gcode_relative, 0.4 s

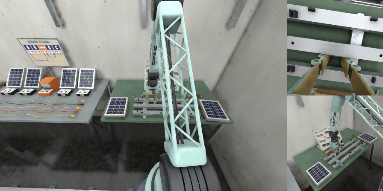R 593 -396 845, 0 0 -100, 65 76 0, 47. Base. Camera 45 156 1605, 59 -49 -64, -64 -77 0

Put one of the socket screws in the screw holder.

G91 G1 X0.8 Y0.2 Z23.5 A0.0 B0.0 C0.0 S37.4
